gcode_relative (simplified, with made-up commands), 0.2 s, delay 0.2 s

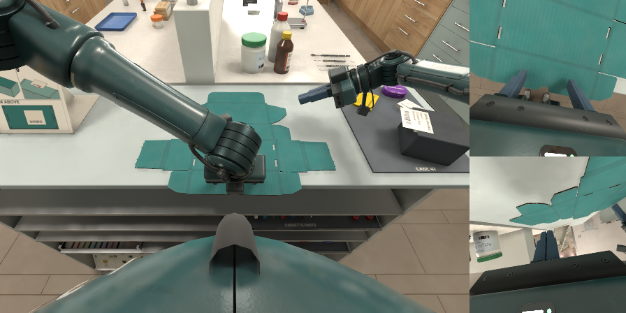R 616 -190 989, 15 86 -50, -98 17 0, 0. L 390 -1 927, 38 0 -93, 0 -100 0, 80. Base. Head 0 50. Camera 107 0 1347, 64 0 -77, 0 -100 0

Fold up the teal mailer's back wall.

T1 G91 G1 X0.0 Y0.0 Z0.0 A0.0 B0.0 C0.0 S5.2
T2 G91 G1 X-0.4 Y-0.9 Z0.5
